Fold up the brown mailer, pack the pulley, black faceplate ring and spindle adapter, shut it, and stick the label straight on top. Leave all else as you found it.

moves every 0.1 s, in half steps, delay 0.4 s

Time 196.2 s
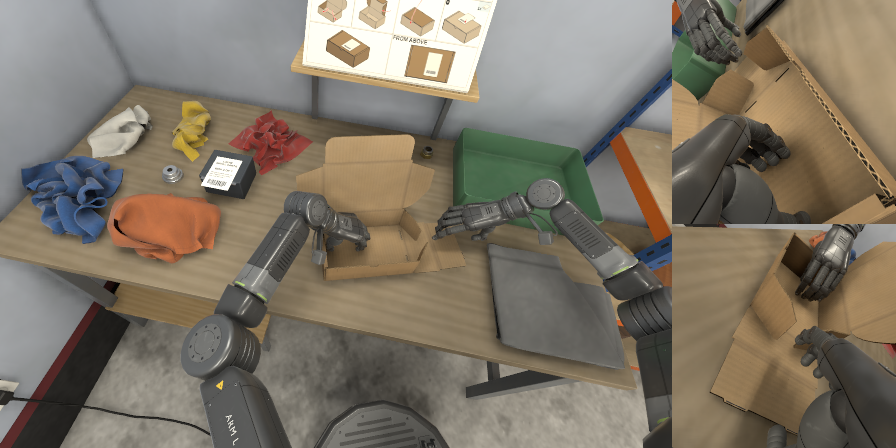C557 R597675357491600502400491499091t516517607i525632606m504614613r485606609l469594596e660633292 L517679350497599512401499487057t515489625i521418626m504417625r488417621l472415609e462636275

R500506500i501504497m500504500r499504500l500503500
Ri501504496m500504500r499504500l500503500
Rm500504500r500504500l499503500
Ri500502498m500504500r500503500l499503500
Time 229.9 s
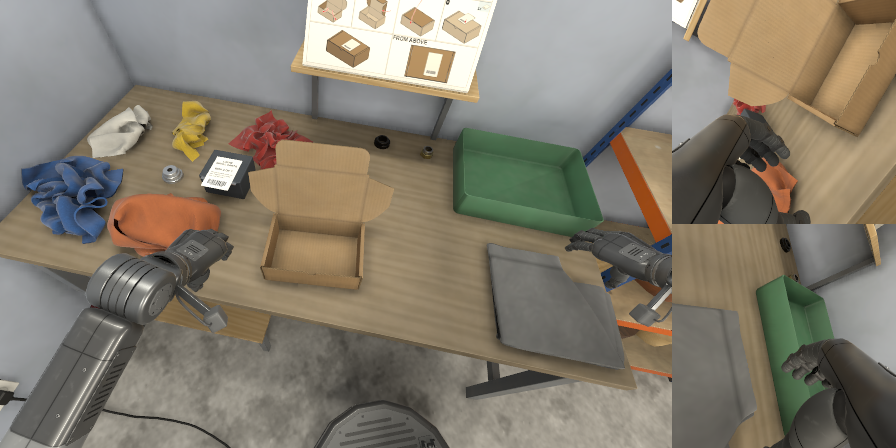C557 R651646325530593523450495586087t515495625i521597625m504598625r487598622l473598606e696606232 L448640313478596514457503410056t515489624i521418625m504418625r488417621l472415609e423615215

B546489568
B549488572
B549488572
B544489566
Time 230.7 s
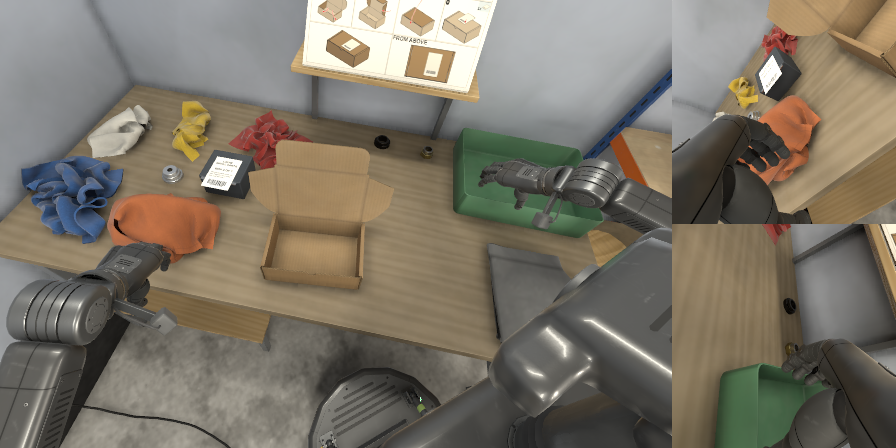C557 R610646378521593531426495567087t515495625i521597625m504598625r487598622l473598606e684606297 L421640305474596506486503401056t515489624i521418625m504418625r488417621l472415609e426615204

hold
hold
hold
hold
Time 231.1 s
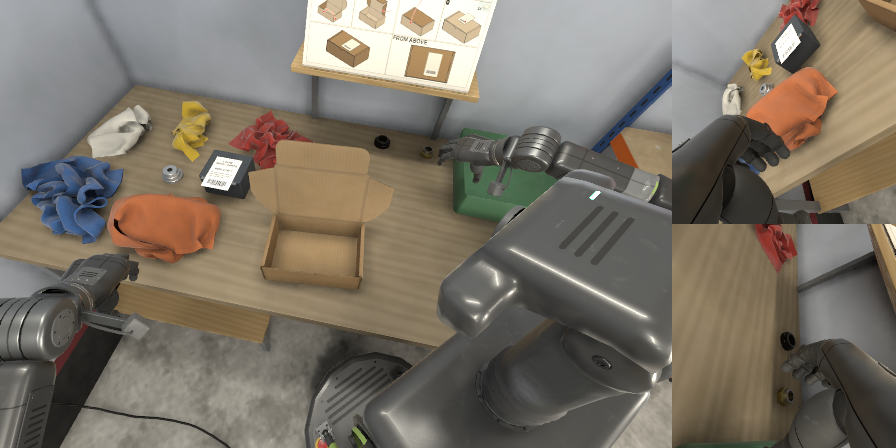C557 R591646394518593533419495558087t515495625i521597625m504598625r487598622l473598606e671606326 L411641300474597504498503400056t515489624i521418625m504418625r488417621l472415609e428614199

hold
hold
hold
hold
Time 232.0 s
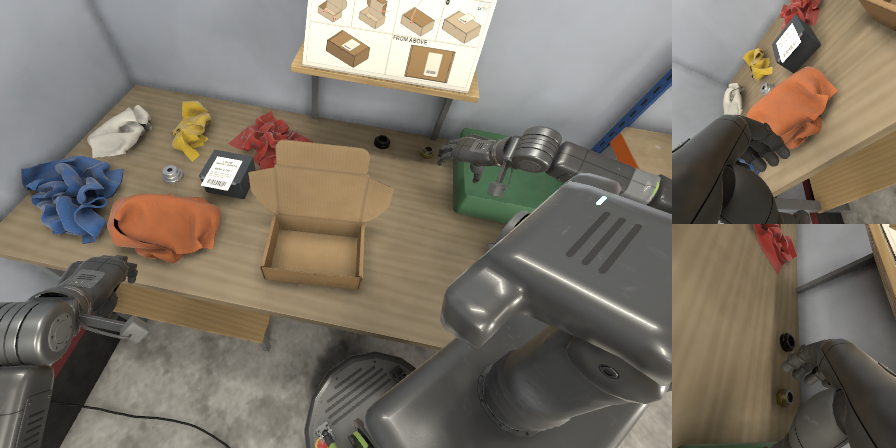C557 R591646393518593533419495558087t515495625i521597625m504598625r487598622l473598606e671606326 L411640299474596504498504400056t515489624i521418625m504418625r488417621l472415609e428615199

R487554586504490499500
R497558584504490499500
R501560585506490499500
R504554579504492499500
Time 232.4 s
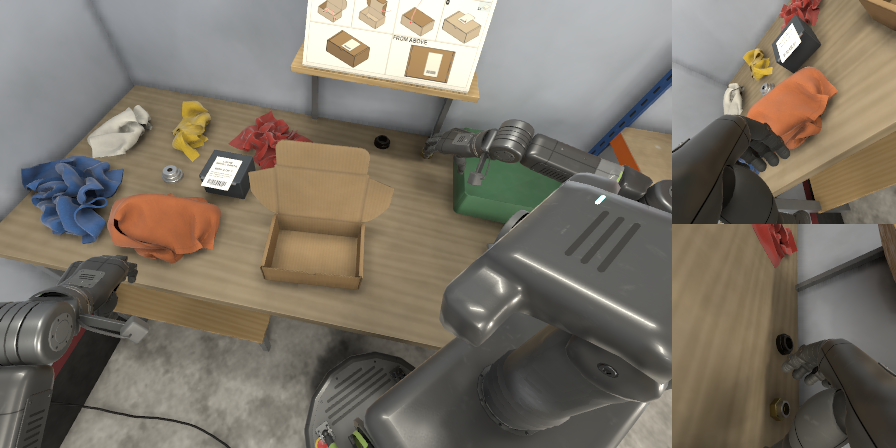C557 R585653409518592535417495556087t515495625i521597625m504598625r487598622l473598606e664611338 L411641299474597504498504400056t515489624i521418625m504418625r488417621l472415609e428615199

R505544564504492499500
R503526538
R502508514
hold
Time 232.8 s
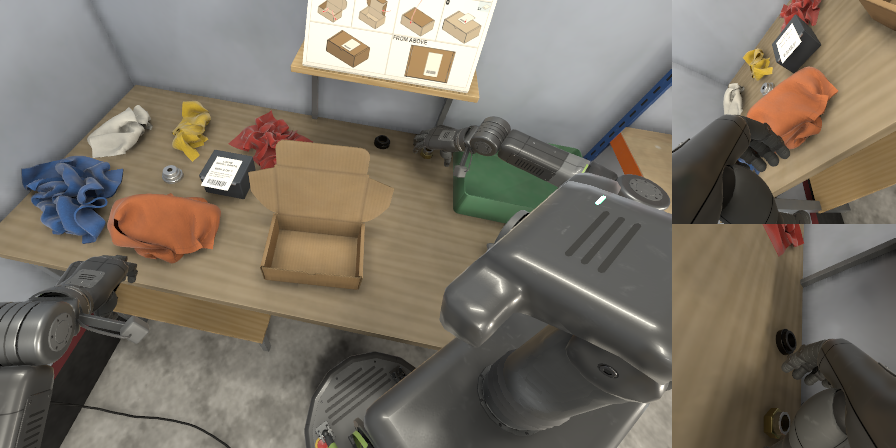C557 R584663424516591537414494551087t515495625i521597625m504598625r487598622l473598606e656617346 L411640299474596504498504400056t515489624i521418625m504418625r488417621l472415609e428614199

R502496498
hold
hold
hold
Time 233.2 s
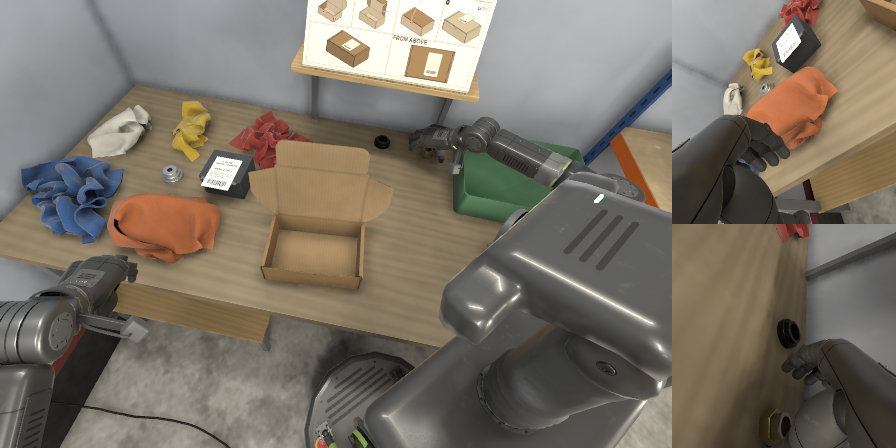C557 R584671435515591540412494547087t515495625i521597625m504598625r487598622l473598606e652621350 L411641299474597504498504400056t515489624i521418625m504418625r488417621l472415609e428614199

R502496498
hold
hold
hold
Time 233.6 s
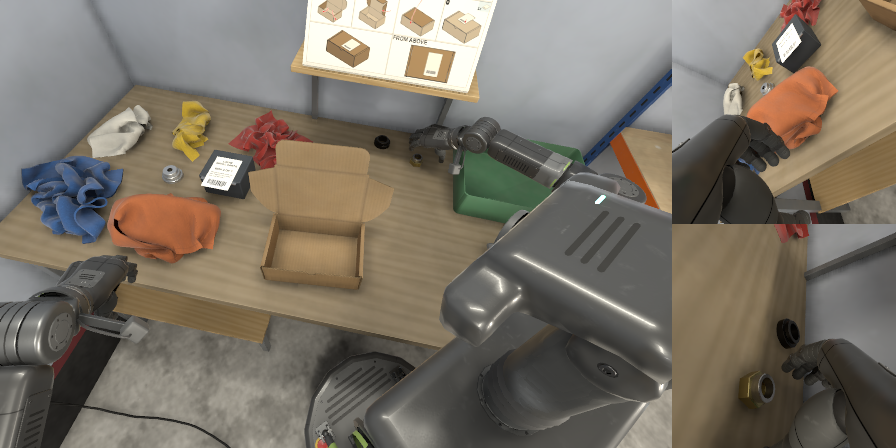C557 R584671435515590540412494547087t515495625i521597625m504598625r487598622l473598606e652621350 L411641299474597504498504400056t515489624i521418625m504418625r488417621l472415609e428614199

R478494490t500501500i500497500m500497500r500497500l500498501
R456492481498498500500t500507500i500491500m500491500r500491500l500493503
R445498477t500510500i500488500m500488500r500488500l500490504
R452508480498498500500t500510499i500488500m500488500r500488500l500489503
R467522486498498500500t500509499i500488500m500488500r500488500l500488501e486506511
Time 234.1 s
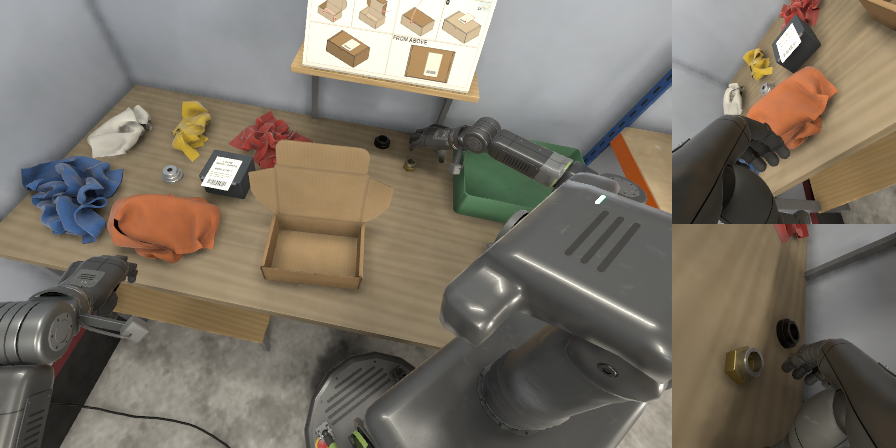C557 R584671435515590540412494547087t515495625i521597625m504598625r487598622l473598606e652621350 L411641299474597504498504400056t515489624i521418625m504418625r488417621l472415609e428614199

R482532493t500510500i500488500m500488500r500488500l500490500
R498534498t500511500i500488500m500488500r500488500l499491499
R502534498t500511500i500488500m500488500r500488500l500489500
R502522498t500510500i500493500m500489500r500489500l500489500
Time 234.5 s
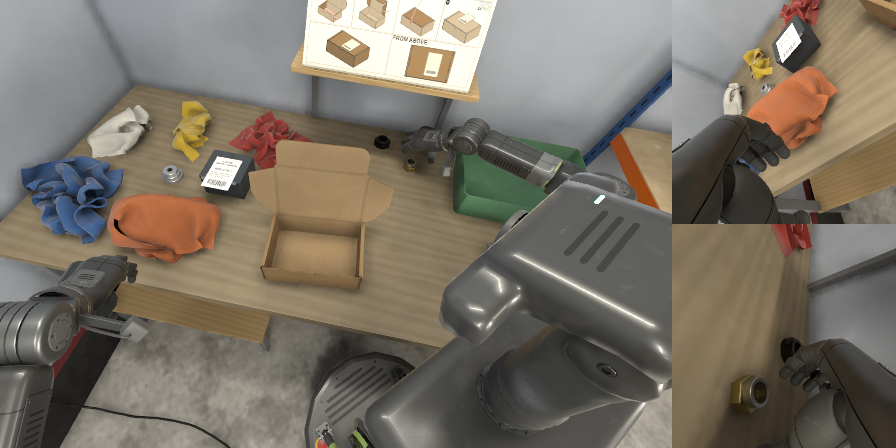C557 R575671431515591539412494547067t515505625i521585625m504586625r487587622l473588609e649623352 L411641299474597504498504400056t515489624i521418625m504418625r488417621l472415609e428615199

Rt500510500i500501500m500495500r500495500l500495500
Rt501500500i499497499m500501500r500495500l500495500
Rt501506499i499494499m500500499
Rt501511498i499489498m500496499
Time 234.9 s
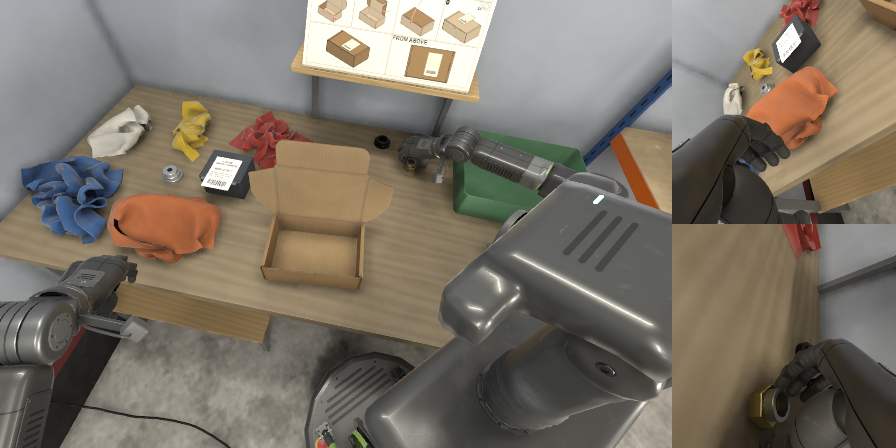C557 R573677431514591539411494546041t515517624i521572626m504572625r487572622l472575609e647624353 L411641299474597504498504400056t515489624i521418625m504418625r488417621l472415609e428615199

Rt502516497i500489498m500495499
Rm500496499l500499500
Rt502517497i500488498m500495499r500498500l500497500
hold
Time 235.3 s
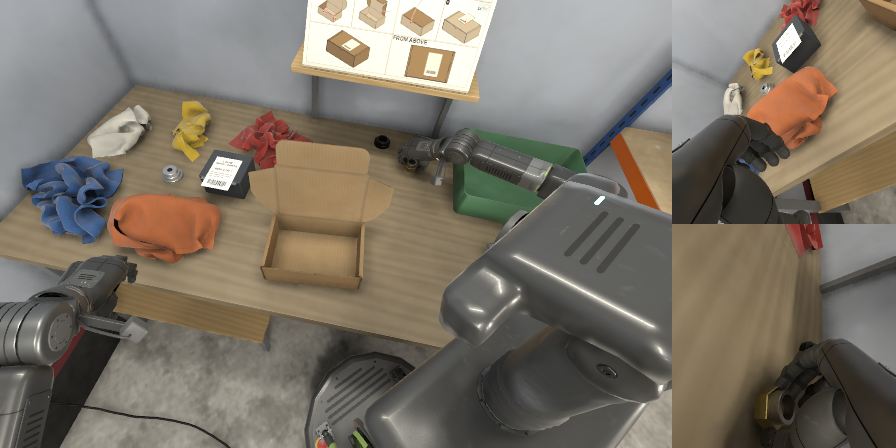C557 R573679431514591539411494546038t514518625i521572626m504569625r487564622l473567609e647624353 L411641299474597504498504400056t515489624i521418625m504418625r488417621l472415609e428615199

Rt501517497
hold
hold
hold
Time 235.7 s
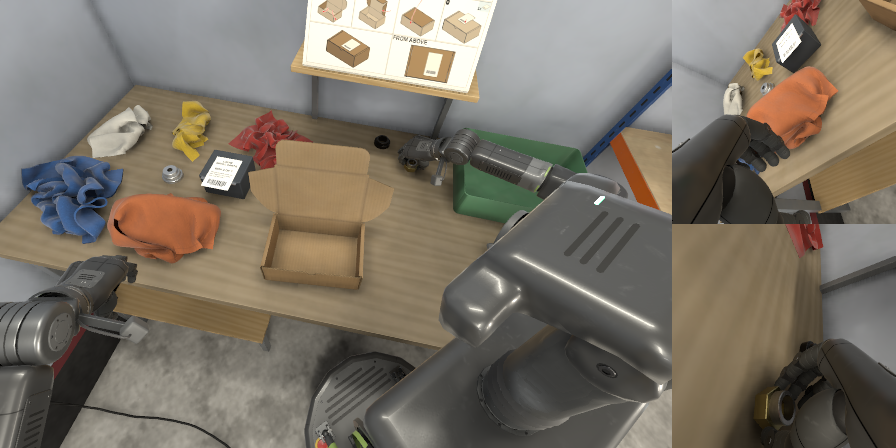C557 R573679430514591539411494546036t515519624i521571626m504568625r487563622l473565609e647624353 L411641299474597504498504400056t515489624i521418625m504418625r488417621l472415609e428615199

R495474485
R488446468
R476420445500498500500
R467414431500496500500
R463412419498494500500i499487496
R465414421498494500500
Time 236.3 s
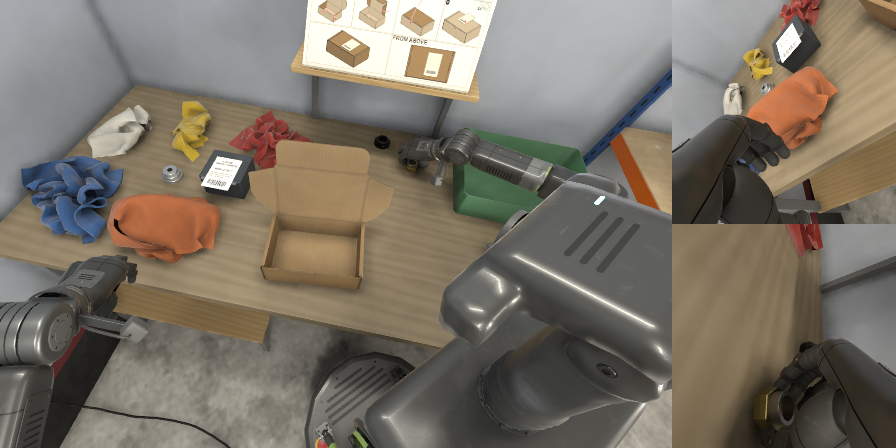C557 R573678430514591538411494546035t514519625i521571626m504566625r487561622l473563609e648624353 L411641299474597504498504400056t515489624i521418625m504418625r488417621l472415609e428615199

R468414422498494500500
R470410424500494500500
R472408424500494498500
R472408424500494498500e484478515
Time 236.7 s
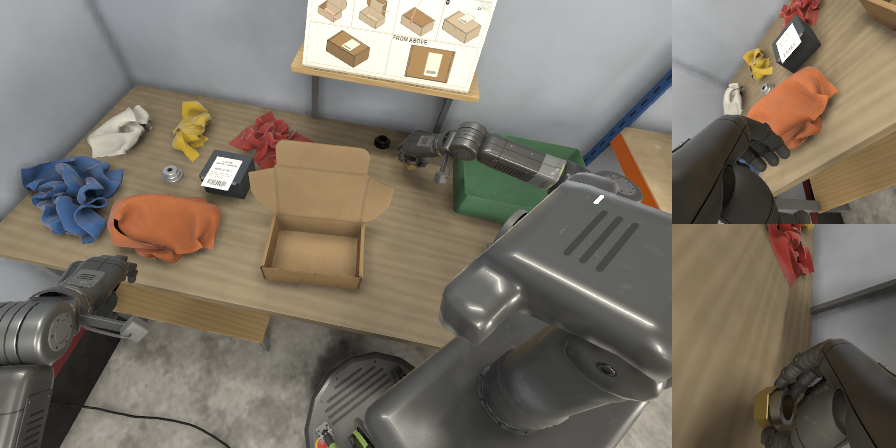C557 R568665419513591539411494544034t514519625i522571626m504566625r487561622l473563609e651620351 L411640299474597504498504400056t515489624i521418625m504418625r488417621l472415609e428615199

R472412424500494500500
R472412422498494500500
R470414422498494500500
R467416421498494500500
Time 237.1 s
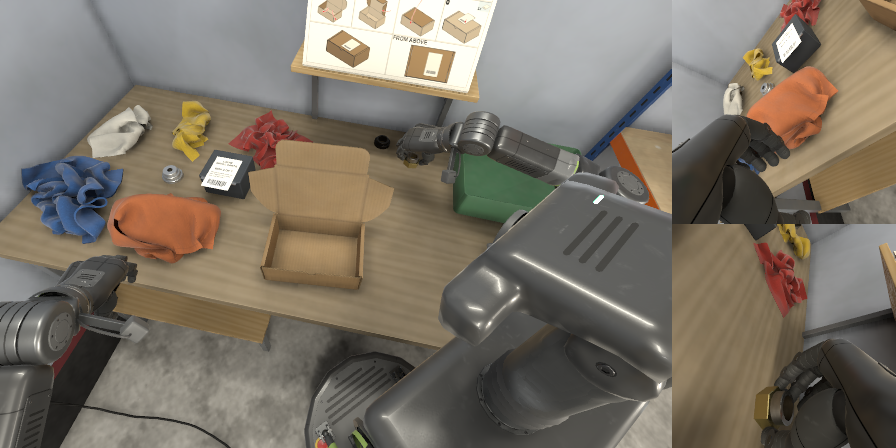C557 R561645402512591539409495540034t514519625i521571626m504566625r487561622l473563609e651617352 L411641299474597504498504400056t515489624i521418625m504418625r488417621l472415609e428615199

R467420417500494500500
R464424413500494500500
R460430412500494500500
R453438411498494500500e415450534
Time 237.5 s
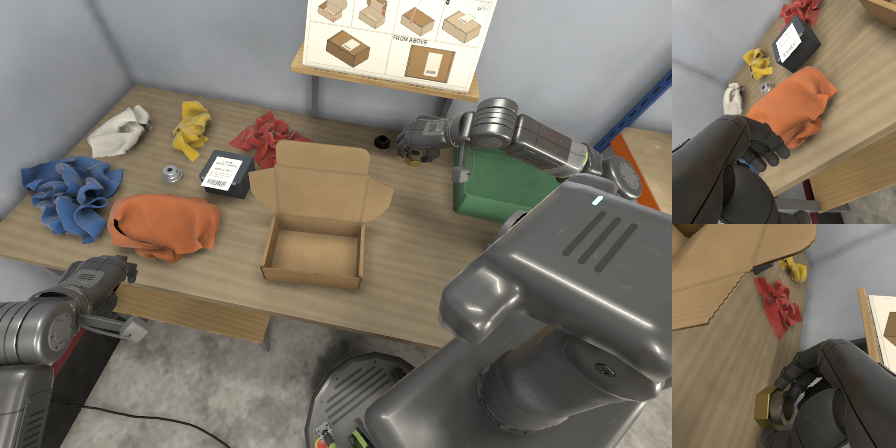C557 R556631389511591539407495537034t514519625i521571626m504566625r487561622l473563609e645613356 L411641299474597504498504400056t515489624i521418625m504418625r488417621l472415609e428615199

R443452409498492500500e406446529
R433470410498492500500
R421498423500492500500
R414524438500492500500
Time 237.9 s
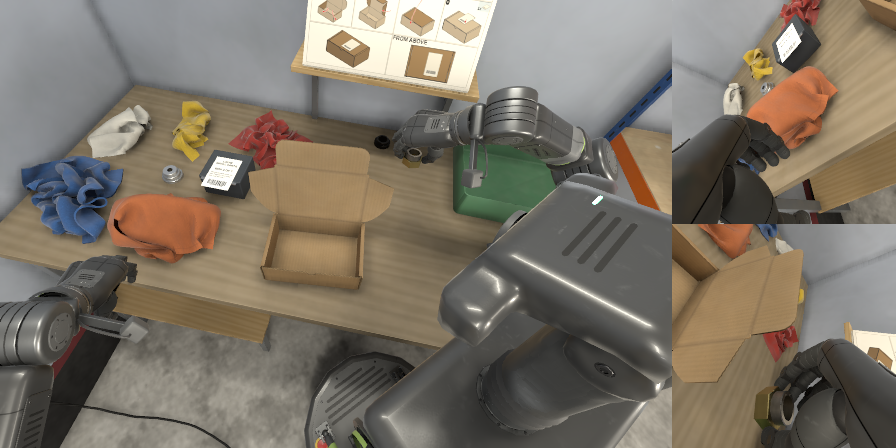C557 R548614370509591540406495533034t514519625i521571626m504566625r487561622l473563609e633607363 L411641299474597504498504400056t515489624i521418625m504418625r488417621l472415609e428615199

R413548455500492500500
R417564466498492502500
R420578476498490502500
R427584481500490502500
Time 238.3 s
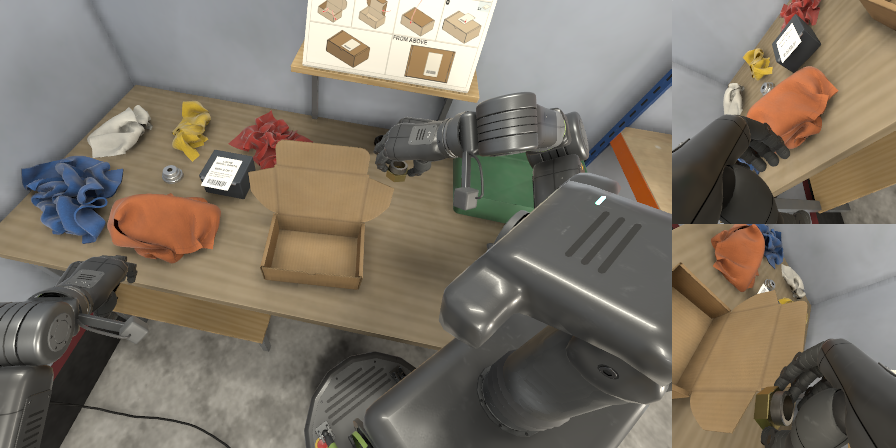C557 R535608353507592540404495528034t514519625i521571626m504566625r487561622l473563609e613597368 L411641299474597504498504400056t515489624i521418625m504418625r488417621l472415609e428614199

R432590482500488502500e447548499
R435590479500488502500e453550498
R439594478500486502500e457554496
R443592478502484502500e460556493
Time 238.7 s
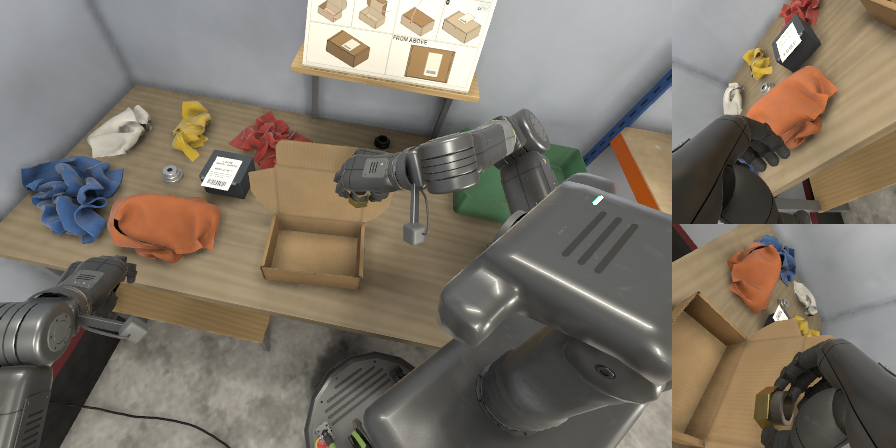C557 R517620345505592539403495522034t514519625i521571626m504566625r487561622l473563609e595601370 L410641299474597504498504400056t515489624i521418625m504418625r488417621l472415609e428614199

R451588478502484502500e468554492
R462572480502486502500
R481542487
R495514495
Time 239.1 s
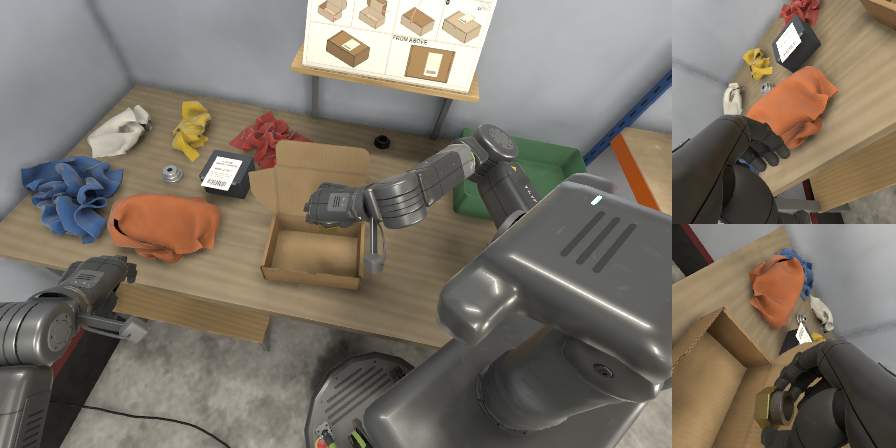C557 R503638341501592540401495514034t514519625i521571626m504566625r487561622l473563609e585611370 L410641299474597504498504400056t515489624i521418625m504418625r488417621l472415609e428615199

R502498500
hold
hold
hold
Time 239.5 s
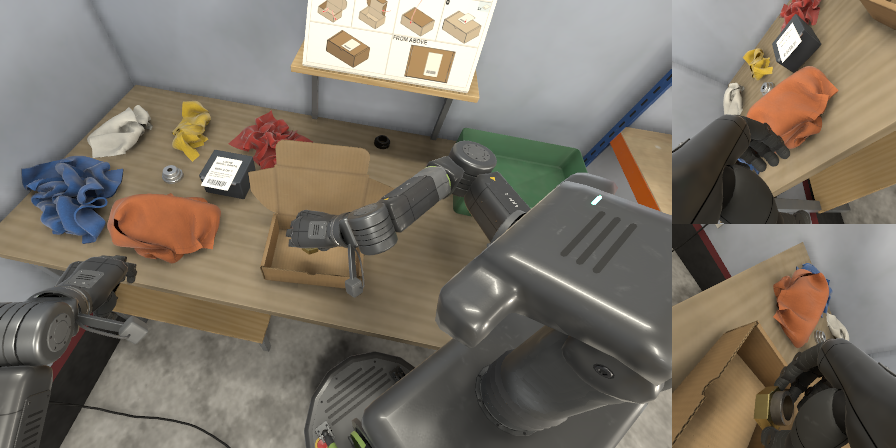C557 R495653337498591541400495505034t514519625i521571626m504566625r487561622l473563609e580620368 L410641299474597504498504400056t515489624i521418625m504418625r488417621l472415609e428614199

hold
R504496501
Rt500517496i499487497m501498499
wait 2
R504528497
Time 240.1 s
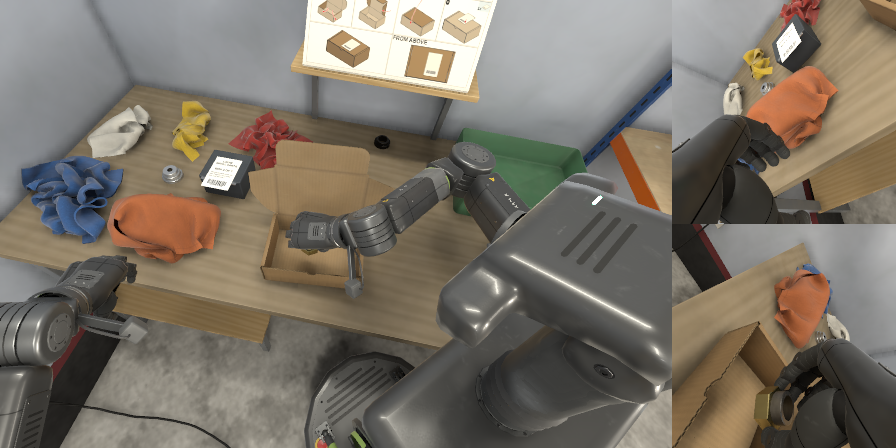C557 R495654337497591541400494505034t514519625i521571626m504566625r487561622l473563609e580620368 L410641299474597504498504400056t515489624i521418625m504418625r488417621l472415609e428614199

R504558497
R506578497
R504574499
R504568499t502516497
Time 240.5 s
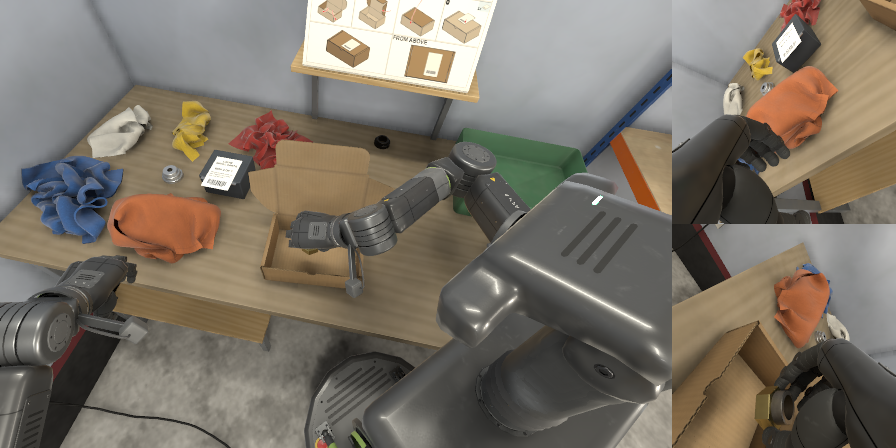C557 R495654337497591541400494505034t513519624i522571626m504566625r487561622l473563609e580620368 L410641299474597504498504400056t515489624i521418625m504418625r488417621l472415609e428614199

R502556500e509530496
R502544500e508520497
R502532500
R502518500
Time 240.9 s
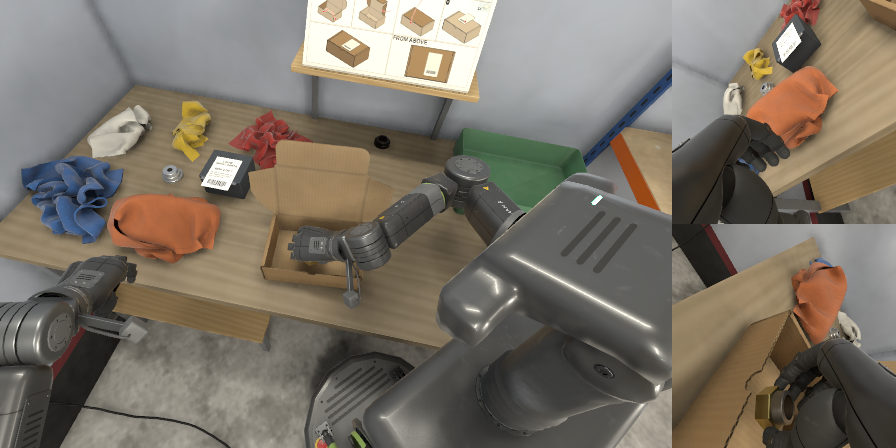C557 R495667337497591541400495505034t513519624i522571626m504566625r487561622l473563609e582629367 L410641299474597504498504400056t515489624i521418625m504418625r488417621l472415609e428614199

hold
hold
Rt502512498i499490498m500498500
Rt501504500i500496500m500499500
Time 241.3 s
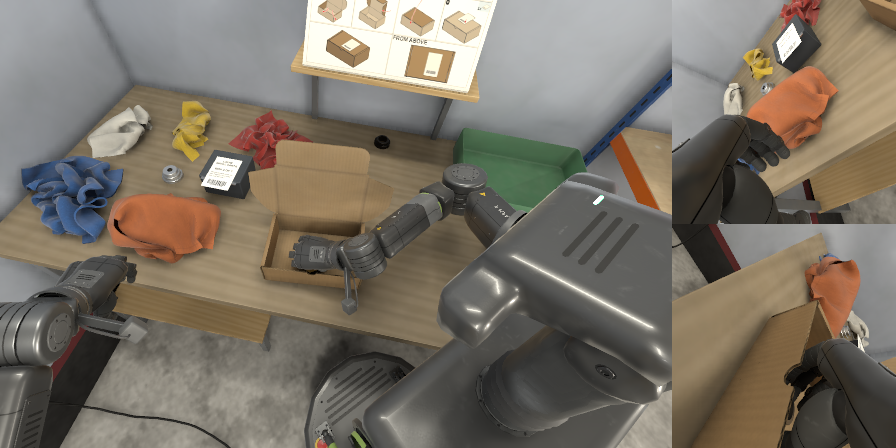C557 R495677337497591541400494505034t513519624i522571626m504566625r487561622l473563609e583634366 L410641299474597504497504400056t515489624i521418625m504418625r488417621l472415609e428614199

Rt500499500i500501500m500501500r500501500l500501500
Ri500501500m500502500r500502500l500502500
Rt500499499i500502499m500503500r500503500l500503500
Rt500498500i500502500m500504501r500503500l500503500
